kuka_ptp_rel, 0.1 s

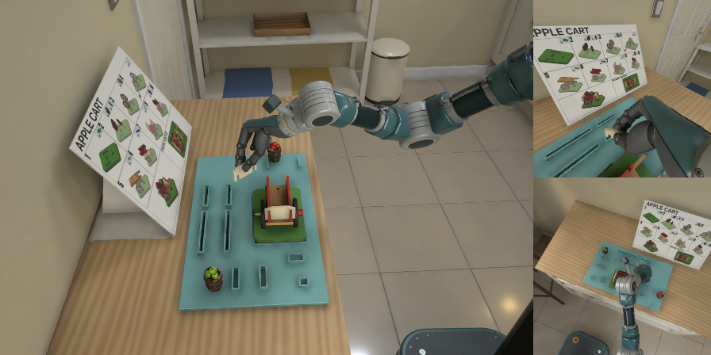R joints 34 25 -23 100 5 -85 86, 661 -187 130, 43 32 -84, 59 -81 -1, 1, tips 15 36 124, 24 51 126, 7 52 125, -10 43 56, -22 42 51. Torso joints 749. Base. Camera 599 548 750, 1 -74 -67, -100 0 -2

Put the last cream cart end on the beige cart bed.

PTP_REL {A1 0.08, A2 -1.09, A3 -0.70, A4 1.03, A5 -3.05, A6 -3.74, A7 2.90}
GRIP(0.0)
